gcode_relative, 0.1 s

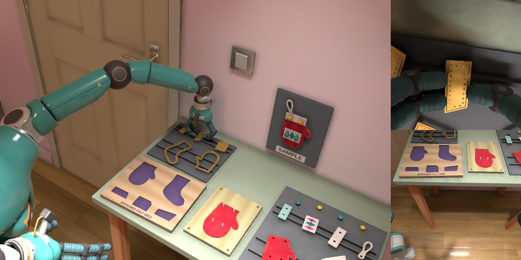R 406 -102 287, 26 76 -60, 96 -28 6, 126, tips 0 -75 146, 12 74 147, -12 74 147. L 511 622 9, 0 1 -100, 98 -22 0, 17, tips 0 18 129, 12 -15 130, -12 -16 130. Base. Camera 755 -579 1053, -16 75 -64, 97 25 4

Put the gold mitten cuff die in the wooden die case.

T2 G91 G1 X0.0 Y0.0 Z0.0 A0.0 B0.0 C0.0 S1.3
T2 M100 (index) 0.0 1.1 -0.3
T2 M100 (middle) 0.0 1.0 0.1
